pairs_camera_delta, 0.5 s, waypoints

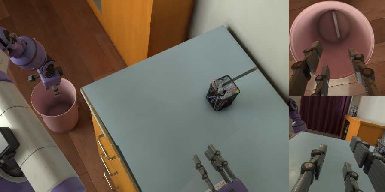R 184 190 1117, -49 -78 38, 87 -42 26, 38. L -440 -34 1783, -5 45 89, 48 79 -38, 45. Camera 1949, 5 -46 -89

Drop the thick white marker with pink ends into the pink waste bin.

R: position x=+0 y=+1 z=+0 rotation rx=-0.2 ry=+0.0 rz=-0.1 | L: position x=+4 y=-41 z=-80 rotation rx=-0.7 ry=+0.1 rz=-0.2
